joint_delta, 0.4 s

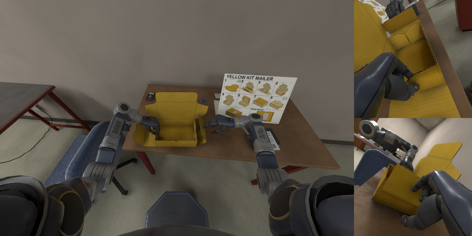R joints 47 38 -43 52 102 -98 -95, 482 -190 82, 0 66 -75, 12 75 65, 38, tips 15 11 124, 15 83 125, 6 44 75, -10 41 66, -22 39 59. L joints 29 35 -34 65 69 -94 -73, 478 122 42, -17 -22 -96, -14 97 -20, 0, tips 15 -42 124, 17 -52 125, 6 -45 63, -10 -43 55, -22 -42 51. Torso joints 610. Base. Head 0 52. Camera 108 -1 665, 62 0 -78, 0 -100 0

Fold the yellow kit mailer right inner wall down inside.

R461460491563492566537501t500500500i499500500m500501500r500500500l500500500 L498501500493500500501500t512466480i508534479m500500500r500501501l501500500 B500500500
